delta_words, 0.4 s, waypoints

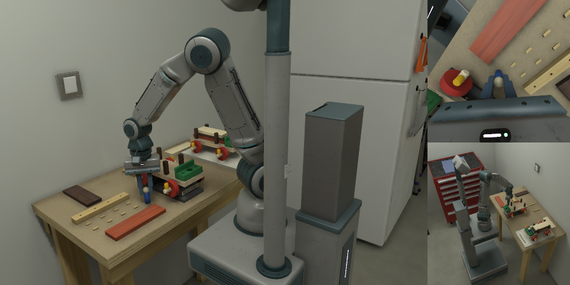R -253 525 981, 0 100 0, -99 0 -14, 20. Base. Camera 575, -2 35 94, 100 5 0

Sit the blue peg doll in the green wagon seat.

R right 53 up 114 away 13 ccw 15 close 20
